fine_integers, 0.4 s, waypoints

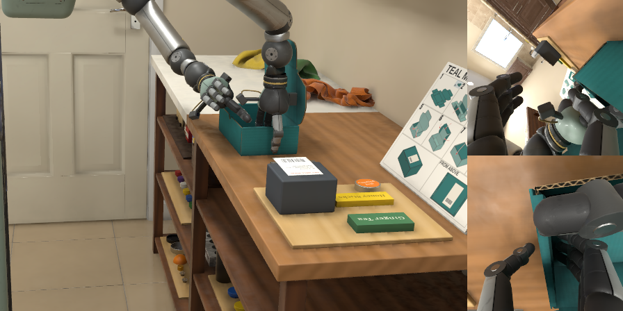R 607 -133 912, 0 -3 -100, 1 100 -3, 34, tips 0 -26 144, 23 25 146, 0 26 146, -23 25 146. L 503 -127 1004, 20 -97 -13, 78 24 -58, 76, tips 0 48 145, 23 -45 147, 0 -45 147, -23 -45 146. Base. Camera 72 -1895 1489, 23 92 -32, 97 -22 5
60669,-13286,91151,183,31374,-485,3424,0,-2643,14448,2303,2540,14615,0,2551,14621,-2303,2506,14643,50338,-12668,100378,7004,18124,-14264,7570,0,4818,14474,2303,-4510,14657,0,-4522,14670,-2303,-4520,14638,0,0,0

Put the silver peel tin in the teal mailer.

60555,-13394,90996,186,31374,-488,3492,0,-2612,14427,2303,2556,14622,0,2569,14627,-2303,2493,14649,50304,-11742,100524,7005,18119,-14264,7478,0,4743,14476,2303,-4424,14658,0,-4436,14671,-2303,-4384,14639,-10,-12,-2
